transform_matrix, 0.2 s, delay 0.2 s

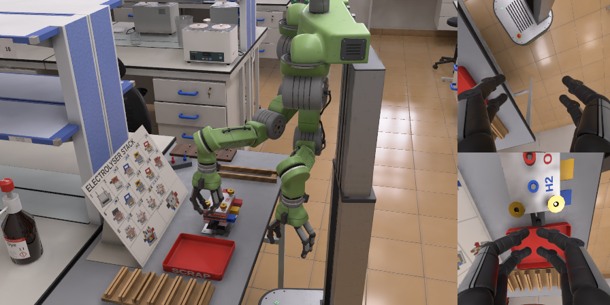R 388 176 131, 5 6 -100, -95 32 -3, 10, tips 18 -14 146, 18 12 145, -18 12 146, -18 -12 146. L 114 349 130, 0 0 -100, -83 56 0, 93, tips 18 54 147, 18 -54 147, -18 -55 146, -18 55 147. Base. Camera 179 1517 1076, 8 -88 -48, -100 -8 -4
right matrix: -0.315 -0.948 0.053 0.388 -0.946 0.318 0.058 0.176 -0.072 -0.031 -0.997 0.131; gripper: 0.010; thumb: 0.018 -0.014 0.146; index: 0.018 0.012 0.145; middle: -0.018 0.012 0.146; ring: -0.018 -0.012 0.146
left matrix: -0.558 -0.830 -0.002 0.114 -0.830 0.558 -0.003 0.349 0.003 0.000 -1.000 0.130; gripper: 0.093; thumb: 0.018 0.054 0.147; index: 0.018 -0.054 0.147; middle: -0.018 -0.055 0.146; ring: -0.018 0.055 0.147
base: 0.000 0.000 0.000

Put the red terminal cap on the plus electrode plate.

right matrix: -0.351 -0.924 0.150 0.410 -0.928 0.364 0.074 0.103 -0.123 -0.113 -0.986 0.167; gripper: 0.021; thumb: 0.018 -0.019 0.147; index: 0.018 0.018 0.146; middle: -0.018 0.019 0.146; ring: -0.018 -0.019 0.146
left matrix: -0.558 -0.830 -0.001 0.113 -0.830 0.558 0.000 0.348 0.001 0.001 -1.000 0.131; index: 0.018 -0.055 0.147; ring: -0.018 0.055 0.146
